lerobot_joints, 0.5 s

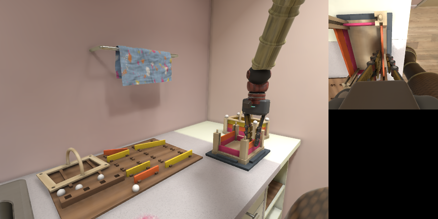R joints 45 21 34 87 1 40 39, 442 -407 83, 0 1 -100, -100 -10 0, 18. Torso joints 329. Base. Camera 115 313 351, 78 -60 -18, -61 -79 -1
{"j1.pos": 45.0, "j2.pos": 20.6, "j3.pos": 33.7, "j4.pos": 86.5, "j5.pos": 0.8, "j6.pos": 39.7, "j7.pos": 38.7, "grip.pos": 14, "t1.pos": 329.5, "forward.pos": 0.0, "left.pos": 0.0, "turn_left.pos": 0.0}

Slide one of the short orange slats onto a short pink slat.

{"j1.pos": 44.9, "j2.pos": 19.7, "j3.pos": 33.2, "j4.pos": 86.8, "j5.pos": 0.8, "j6.pos": 40.8, "j7.pos": 38.8, "grip.pos": 14, "t1.pos": 329.5, "forward.pos": 0.1, "left.pos": 0.0, "turn_left.pos": 0.0}
